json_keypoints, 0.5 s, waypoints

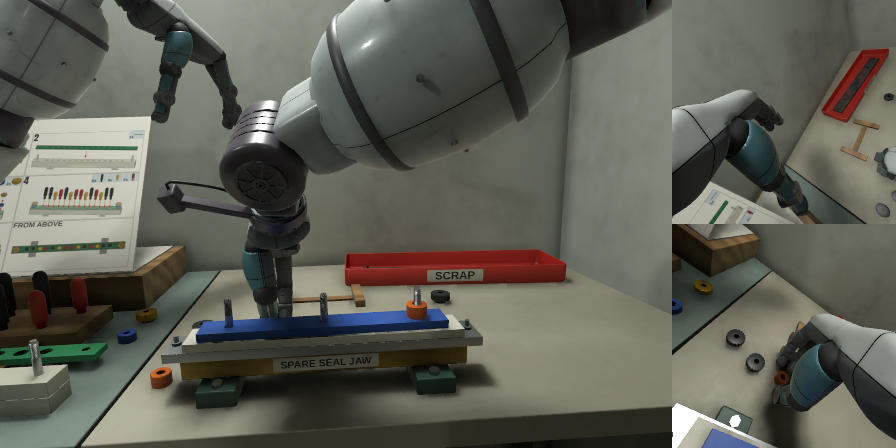R 612 172 20, 0 -1 -100, 82 58 -1, 32, tips 21 31 154, 34 84 154, 9 83 155. L 676 360 313, 0 0 -100, -100 0 0, 119, tips 21 14 152, 30 -130 154, 6 -130 154. Base. Camera 231 -173 242, 83 53 -17, 53 -85 -3
{"right": {"points": [611.9, 173.0, 140.4, 590.2, 156.6, 20.6, 633.1, 186.8, 20.2], "thumb": [21.0, 30.9, 153.5], "index": [33.9, 84.3, 154.3], "middle": [8.7, 83.3, 154.5]}, "left": {"points": [676.1, 359.8, 432.6, 606.5, 359.7, 312.7, 745.5, 359.8, 312.6], "thumb": [21.4, 13.5, 151.9], "index": [29.9, -129.6, 153.6], "middle": [5.8, -130.1, 154.5]}, "base": [0.0, 0.0, 0.000]}

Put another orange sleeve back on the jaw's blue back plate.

{"right": {"points": [612.0, 173.0, 139.1, 598.1, 162.0, 19.2, 626.0, 181.7, 19.0], "thumb": [21.8, 41.3, 152.8], "index": [33.9, 76.2, 154.3], "middle": [8.7, 73.4, 154.6]}, "left": {"points": [676.4, 360.0, 432.4, 606.8, 359.9, 312.5, 745.8, 359.9, 312.4]}, "base": [-0.1, 0.0, 0.000]}
